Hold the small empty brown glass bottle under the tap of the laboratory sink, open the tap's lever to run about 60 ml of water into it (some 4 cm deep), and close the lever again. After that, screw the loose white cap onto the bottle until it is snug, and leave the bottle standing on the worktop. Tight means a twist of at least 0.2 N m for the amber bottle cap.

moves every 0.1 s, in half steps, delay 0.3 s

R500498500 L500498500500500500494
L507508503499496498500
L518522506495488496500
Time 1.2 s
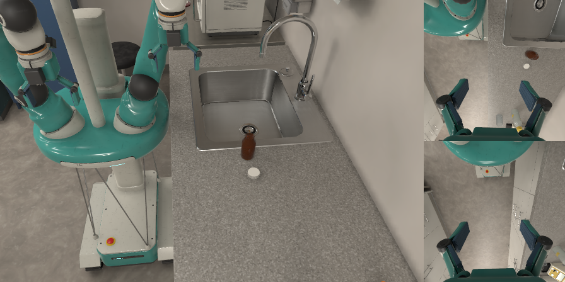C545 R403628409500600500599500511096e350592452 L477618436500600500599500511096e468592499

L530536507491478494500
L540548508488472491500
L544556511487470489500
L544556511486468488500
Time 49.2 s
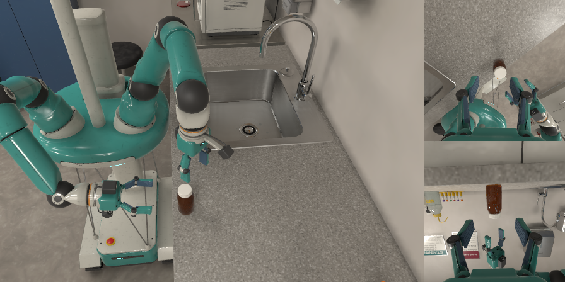C545 R458688382598517511489500599080e363628411 L491661386500600500439500421062e474603456

hold
hold
hold
hold
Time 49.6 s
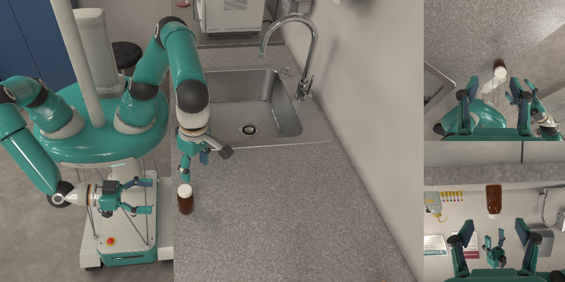C545 R458688382598517511489500599080e363628411 L491661386500600500439500421062e474603456

done
